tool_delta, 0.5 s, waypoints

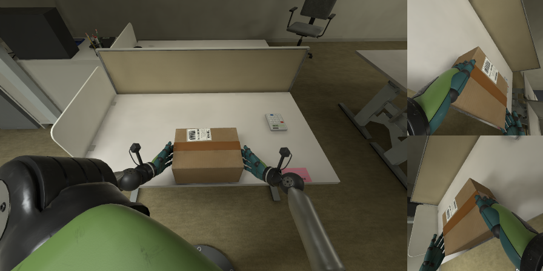R 120 592 353, -97 16 20, 26 54 80, 33, tips 56 104 74, 26 146 94, 4 158 96, -18 148 94, -39 122 87. L -86 592 377, 95 17 25, 30 -54 -78, 33, tips 56 -104 75, 28 -146 94, 5 -157 97, -16 -147 95, -39 -123 86. Camera 766, 0 77 63, 100 0 0

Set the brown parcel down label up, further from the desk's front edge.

R502493512507500501485i501497500m499493509r500495505l499502497 L504507510492501498486t501500500i499503501m498508509r494502500l499499499
